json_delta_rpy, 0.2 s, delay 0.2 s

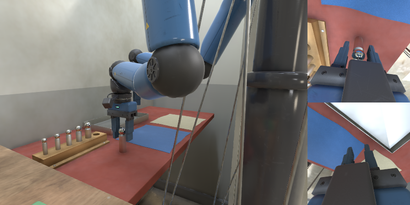R 501 -15 932, 0 0 -100, 94 -35 0, 29. L 286 179 860, -1 0 -100, -92 -40 0, 47. Base. Camera -253 458 1082, 78 -60 -17, -61 -79 1

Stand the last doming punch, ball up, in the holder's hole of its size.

{"left": {"grip": 0.20}}
